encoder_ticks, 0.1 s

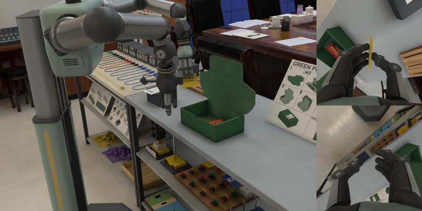R joints 115 57 -117 129 -67 10 71, 417 -215 212, 0 18 -98, 0 98 18, 28, tips 0 -24 145, 23 23 146, 0 22 147, -23 22 146. L joints 99 63 -106 113 -69 5 45, 494 283 175, 8 -20 -98, 10 98 -19, 2, tips 0 12 145, 23 -8 147, 0 -8 146, -23 -7 147. Torso joints 785. Base. Camera 484 -1455 738, -8 92 -38, 100 6 -7
3359,2692,714,3518,1285,2162,2861,28,0,-24,145,23,23,146,0,22,147,-23,22,146,3179,2763,843,3329,1260,2104,2558,2,0,12,145,23,-8,147,0,-8,146,-23,-7,147,785,0,0,2048

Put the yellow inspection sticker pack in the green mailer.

3362,2693,715,3519,1284,2165,2861,28,0,-23,144,23,23,146,0,22,147,-23,21,146,3176,2775,843,3389,1305,2116,2697,0,0,5,142,23,0,144,0,-4,145,-23,1,144,783,0,0,2048
